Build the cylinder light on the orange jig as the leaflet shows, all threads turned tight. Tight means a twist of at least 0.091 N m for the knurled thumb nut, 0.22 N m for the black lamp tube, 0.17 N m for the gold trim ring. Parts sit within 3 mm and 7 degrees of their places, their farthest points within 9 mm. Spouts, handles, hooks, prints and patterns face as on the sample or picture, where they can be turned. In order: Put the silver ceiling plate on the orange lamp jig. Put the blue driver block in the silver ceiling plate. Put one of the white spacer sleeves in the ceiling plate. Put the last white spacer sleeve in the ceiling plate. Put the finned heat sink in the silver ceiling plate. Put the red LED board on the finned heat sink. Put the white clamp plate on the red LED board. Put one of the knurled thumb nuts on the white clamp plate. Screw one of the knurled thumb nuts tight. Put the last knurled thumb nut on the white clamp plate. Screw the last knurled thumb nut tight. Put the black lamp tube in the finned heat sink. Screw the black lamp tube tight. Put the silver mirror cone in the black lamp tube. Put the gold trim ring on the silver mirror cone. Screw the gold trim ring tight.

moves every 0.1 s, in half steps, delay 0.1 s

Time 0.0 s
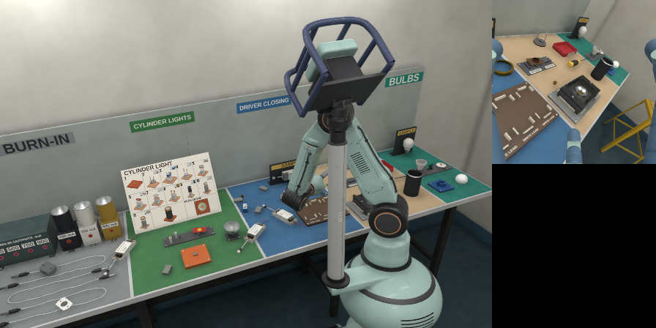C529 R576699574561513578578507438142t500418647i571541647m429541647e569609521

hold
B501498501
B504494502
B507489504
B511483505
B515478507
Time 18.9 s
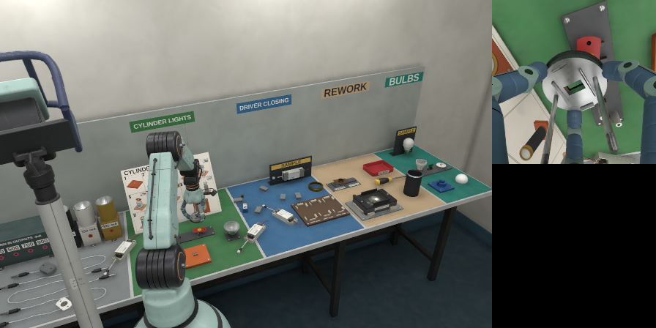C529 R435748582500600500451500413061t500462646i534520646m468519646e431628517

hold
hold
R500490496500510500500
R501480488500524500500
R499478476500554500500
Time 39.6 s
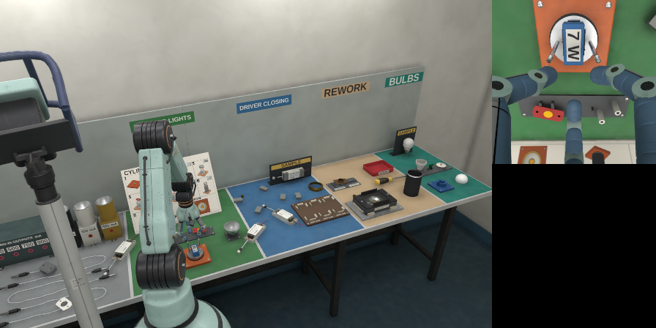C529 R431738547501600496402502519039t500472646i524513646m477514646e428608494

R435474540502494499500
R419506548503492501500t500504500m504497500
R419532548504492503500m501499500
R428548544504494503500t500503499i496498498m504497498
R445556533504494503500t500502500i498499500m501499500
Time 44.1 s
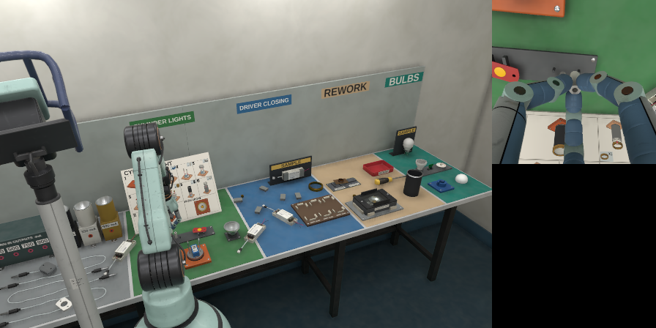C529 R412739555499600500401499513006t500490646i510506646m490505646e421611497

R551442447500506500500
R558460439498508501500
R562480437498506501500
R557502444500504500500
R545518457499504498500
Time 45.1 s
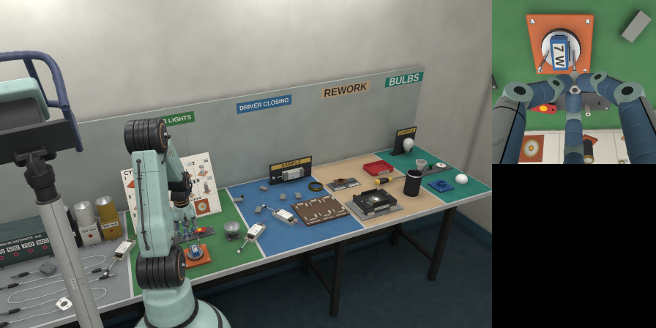C529 R431735536499600501402498520006t500490646i510506646m490505646e428602483

hold
R498504501497502499500
R498508501
R498510501
R500510500
R500510500
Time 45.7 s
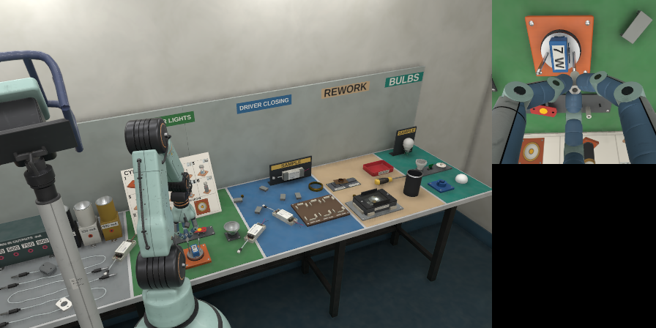C529 R431737536499600500402499521006t500490646i510506646m490505646e428603485

R500510500
hold
hold
hold
R500516500
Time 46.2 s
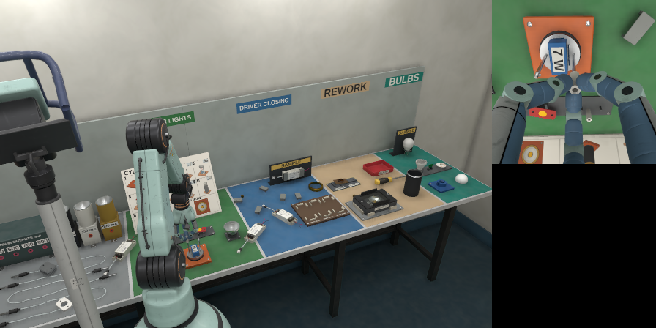C529 R431738536499600500402499521006t500490646i510506646m490505646e428604486

R500532500
R500540500
R500544500m511496494
R500542500
R500538500
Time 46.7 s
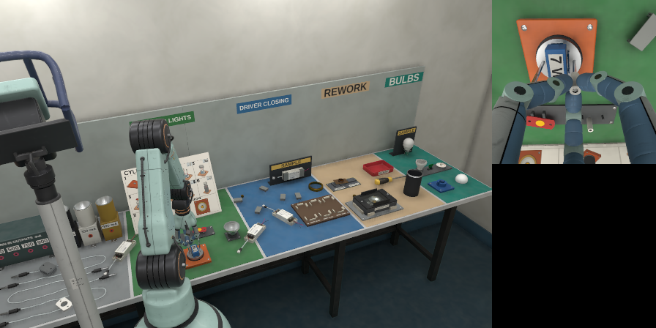C529 R431748536499600500402499521006t500490646i510506646m490505646e428609495

R500528500
R500518500
R499510498
Rt500506497i492495496m508497496
Rt500502499i497498499m503499499
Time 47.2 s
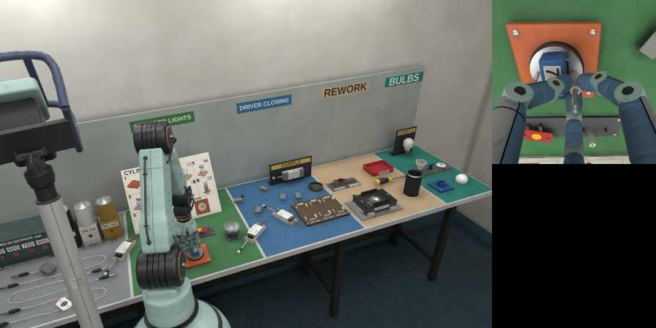C529 R431753536499600500402499521006t500490646i510506646m490506646e428611499

Rt500499500i501501500m499500500
Rt500497500i503502500m497501500
Rt500495500i504503500m496502500
Rt500492500i506504500m494504500
Rt500494500i503502500m496503500
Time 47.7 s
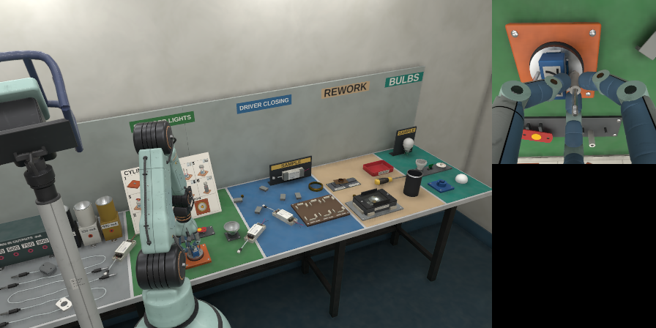C529 R431753536499600500402499521014t500486646i514508646m487507646e428611499

hold
hold
hold
R501478502
R499454503
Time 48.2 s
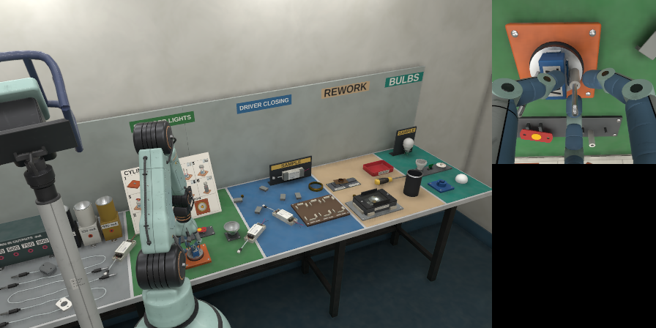C529 R431752536499600500402499521022t500481646i516509646m484510646e428610497

R497430504
R494420510499498498500
R477440539
R458470571t500498500i502501500m498501500
R448498587
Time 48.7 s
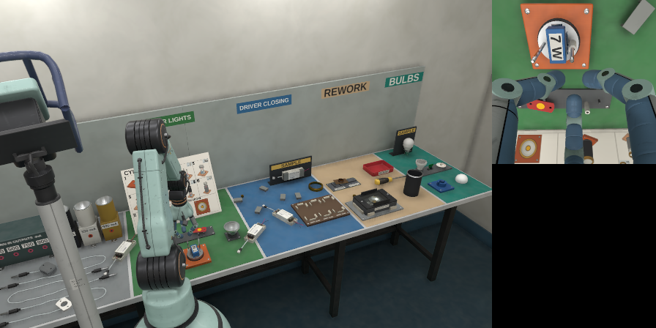C529 R426736544500600500402500521022t500481646i516509646m484510646e426606489

R448518587
R451534584
R455546575
R465552559
R474554545503500501500
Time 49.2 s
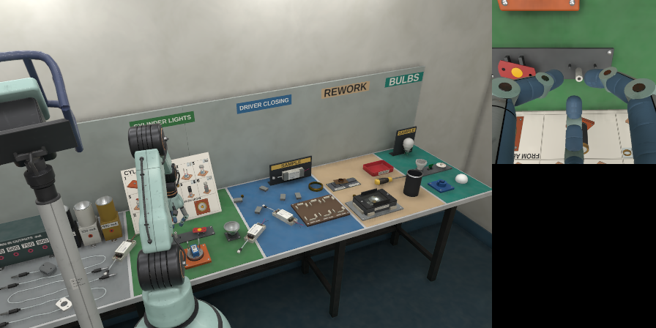C529 R413745565500600499402500520026t500479646i518510646m482511646e421618507

R484548526
R493536513
R497518504
hold
R500502500
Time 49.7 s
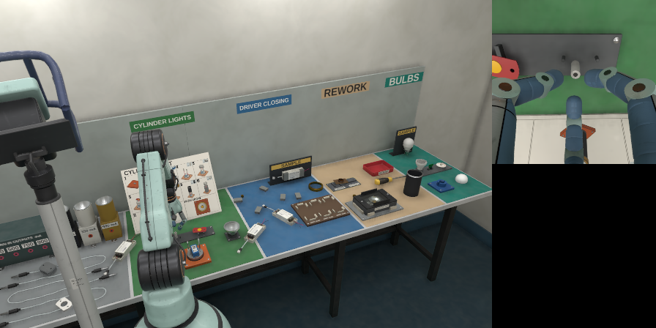C529 R411753569500600500402500521026t500479646i518510646m482511646e419624512

hold
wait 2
R499508498
R496518497
R497524499
R500524500
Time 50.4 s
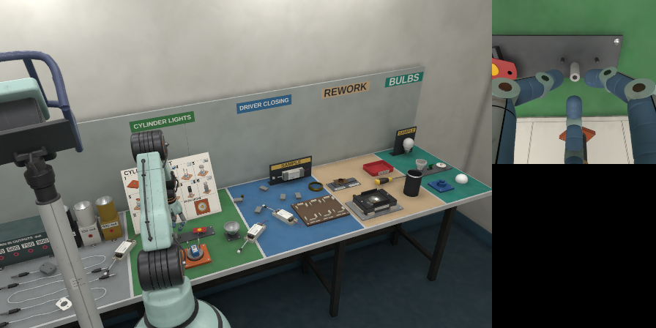C529 R411756569500600500402500521026t500479646i518510646m482511646e418626514

R500522500
R500518500
hold
R500502500
Rt500504500i496498500m503498500
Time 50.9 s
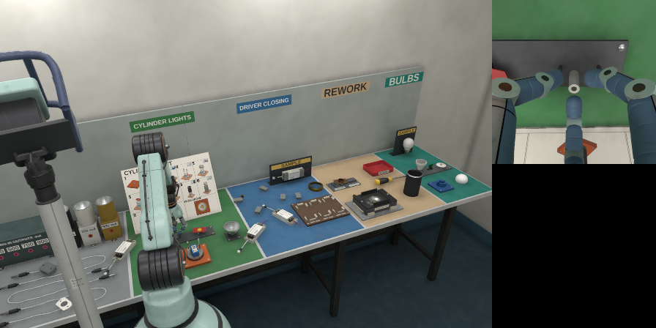C529 R411760569500600500402500521026t500479646i518510646m482511646e418628516

hold
Rt500504500i496498500m503498500
Rt500504500i496498500m504498500
Rt500504500i496498500m504498500
Rt500504500i496498500m504498500
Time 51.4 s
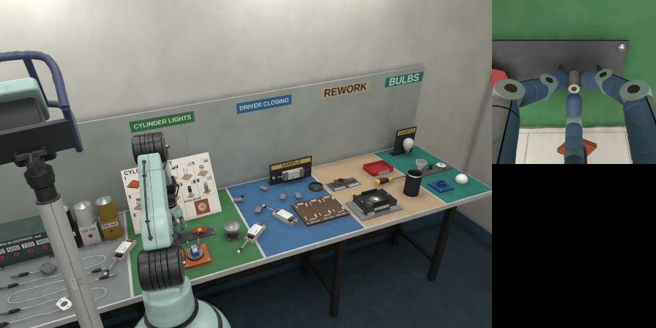C529 R411760569500600500402500521014t500485646i513508647m486508646e418628516

Rt500504500i496497500m504498500
Rt500504500i496497500m504498500
Rt500502500i498499500m504497500
Rt500502499i496498498m503498498
Rt500505497i492495495m507496495
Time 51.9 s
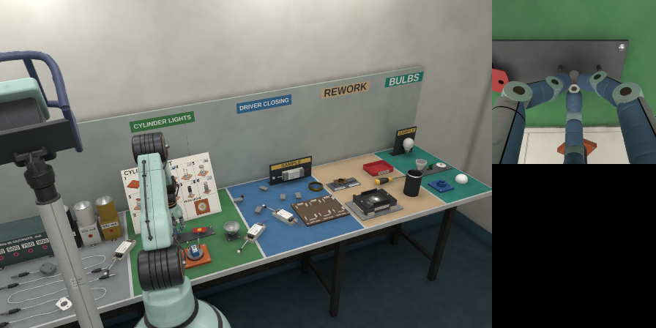C529 R411760569500600500402500521008t500488647i510506647m489506647e418628516

Rt500508495i488493492m510494493
Ri489494493
hold
Ri490494494
Rm510496495
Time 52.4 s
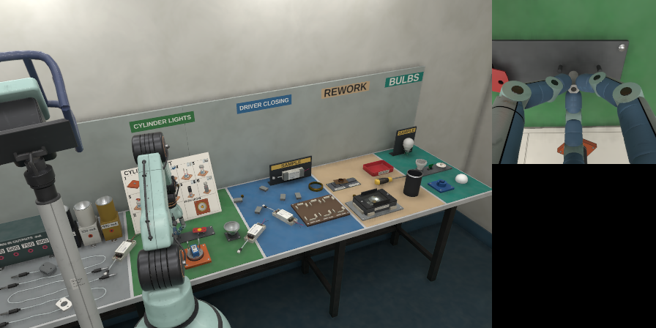C529 R411760569500600500402500521006t500489646i509506646m490505646e418628516

hold
hold
R500490500
R500478500
R501464497
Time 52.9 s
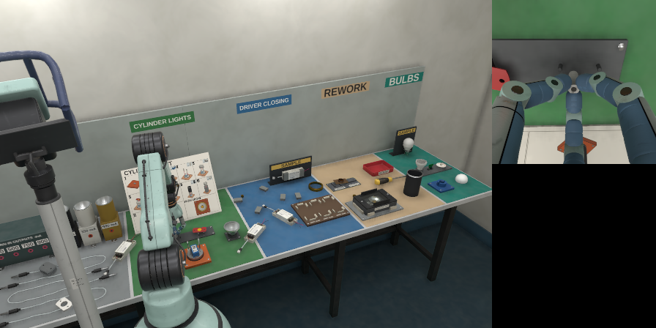C529 R411758569500600500402500520006t500489646i509505646m490506646e418627515

R504452495
R513442486
R524434476
R537428467497500499500
R548428457
